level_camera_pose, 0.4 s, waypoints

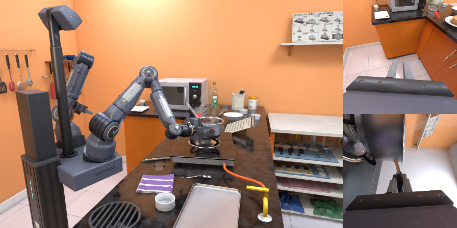R 204 382 1251, 90 7 43, 1 -99 14, 14. L -587 406 1739, 47 54 70, 80 7 -59, 16. Base. Camera 1430, 0 24 97, 100 1 0
R551595563590507543501401514014 L353602685547554570580507441016 B500500500

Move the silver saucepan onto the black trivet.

R551593563590507543501401515000
